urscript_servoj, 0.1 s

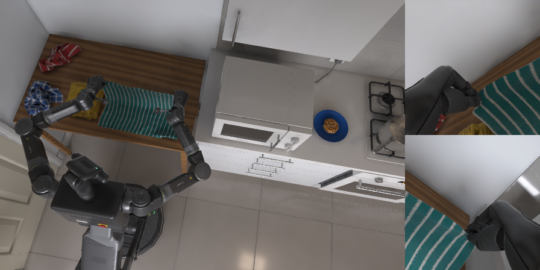R joints 76 50 -54 97 34 -59 45, 685 -282 935, 45 0 -89, 89 0 45, 0, tips 13 47 123, 22 50 126, 2 51 126, -13 47 122, -28 49 110. L joints 93 39 -79 97 29 -64 67, 686 159 936, 46 0 -89, -89 0 -46, 0, tips 15 -43 125, 22 -49 125, 6 -54 127, -12 -47 122, -28 -48 109. Torso joints 180. Base. Camera -63 -460 2441, 34 1 -94, 16 -99 5
servoj([1.3211, 0.8748, -0.9394, 1.6867, 0.5980, -1.0240, 0.7783]) # right
rq_move(255) # right
set_thumb([0.013, 0.047, 0.123]) # right
set_index([0.022, 0.050, 0.126]) # right
set_middle([0.002, 0.051, 0.126]) # right
set_ring([-0.013, 0.047, 0.122]) # right
set_little([-0.028, 0.049, 0.110]) # right
servoj([1.6269, 0.6890, -1.3816, 1.6980, 0.5064, -1.1233, 1.1748]) # left
rq_move(255) # left
set_thumb([0.015, -0.043, 0.125]) # left
set_index([0.022, -0.049, 0.125]) # left
set_middle([0.006, -0.054, 0.127]) # left
set_ring([-0.012, -0.047, 0.122]) # left
set_little([-0.028, -0.048, 0.109]) # left
set_torso([0.180])
set_base([0.000, 0.000, 0.0000])

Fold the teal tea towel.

servoj([1.3010, 0.8176, -0.9562, 1.5705, 0.5545, -0.9344, 0.7638]) # right
set_thumb([0.020, 0.080, 0.103]) # right
set_index([0.018, 0.026, 0.114]) # right
set_middle([0.005, 0.041, 0.120]) # right
servoj([1.5894, 0.6416, -1.3970, 1.5813, 0.4568, -1.0354, 1.1756]) # left
set_thumb([0.021, -0.085, 0.103]) # left
set_index([0.018, -0.027, 0.114]) # left
set_middle([0.005, -0.040, 0.120]) # left
set_ring([-0.012, -0.048, 0.122]) # left
set_little([-0.028, -0.049, 0.109]) # left
